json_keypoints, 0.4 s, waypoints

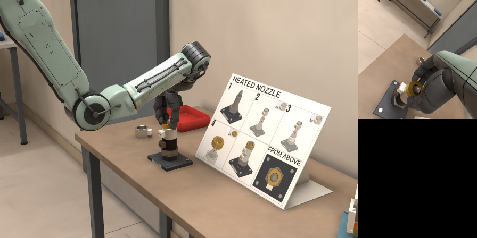R 583 -30 991, 0 0 -100, 29 96 1, 37, tips 20 27 149, 32 82 150, 9 84 150, -14 51 67. Camera -534 -1095 1561, 69 63 -34, 67 -74 -1
{"arm": {"points": [582.6, -30.1, 1110.5, 574.7, -56.7, 990.3, 591.3, -2.4, 990.7], "thumb": [20.5, 26.8, 148.5], "index": [31.9, 81.5, 149.7], "middle": [8.6, 83.9, 150.0], "ring": [-14.2, 51.4, 67.0]}}

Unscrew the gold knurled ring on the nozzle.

{"arm": {"points": [586.7, -29.2, 1110.6, 576.6, -57.0, 990.7, 595.8, -1.7, 990.5], "thumb": [21.5, 26.6, 148.5], "index": [31.8, 82.7, 149.7], "middle": [8.5, 84.9, 150.0]}}
